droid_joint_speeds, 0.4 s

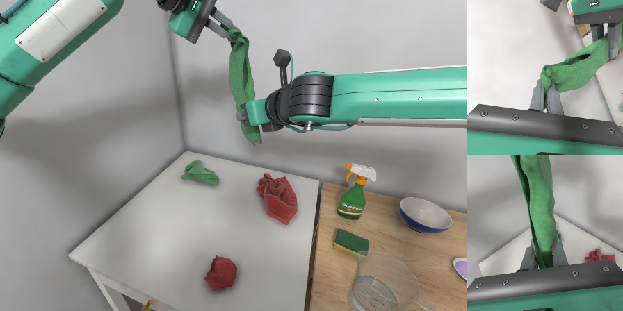R joints 121 22 -107 103 -121 32 -112, 654 99 1198, 65 63 -42, 69 -72 0, 20. L joints 111 43 -69 93 95 -64 -89, 663 133 1374, 64 -59 -49, -18 50 -85, 5. Torso joints 591. Base. Head 12 32. Camera 143 20 1404, 83 18 -53, 21 -98 0

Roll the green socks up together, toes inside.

[-0.01, 0.01, 0.00, 0.02, -0.02, 0.01, 0.01, 0.82, 0.00, 0.00, 0.00, 0.00, 0.00, 0.00, 0.00, 0.96, 0.000, 0.000, 0.000, 0.000, 0.00, 0.00]
